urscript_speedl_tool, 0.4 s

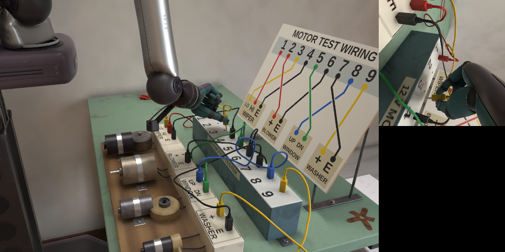R 89 366 814, 80 59 11, -13 0 99, 0, tips 10 37 124, 17 58 126, 7 45 64, -10 43 57, -22 41 52. Base. Camera 489, 0 43 90, 100 0 0

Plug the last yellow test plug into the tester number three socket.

speedl(in_tool([-0.001, 0.000, 0.001, 0.00, 0.00, 0.00]), a=5)
rq_move(255)
set_thumb([0.000, 0.000, 0.000])
set_index([-0.001, 0.003, 0.002])
set_middle([0.000, 0.000, 0.000])
set_ring([0.002, 0.000, -0.003])
set_little([-0.003, 0.003, -0.001])
set_base([0.000, 0.000, 0.000])
